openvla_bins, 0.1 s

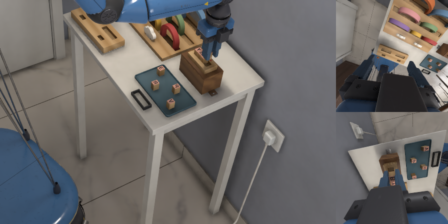R 123 -172 1634, -9 66 75, -84 36 -41, 19. L -168 -483 1713, -9 65 75, 73 56 -39, 94. Base. Camera 1243, 9 -65 -75

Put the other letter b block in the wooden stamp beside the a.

128 128 128 128 127 127 0 128 128 128 128 128 128 255 128 128 128
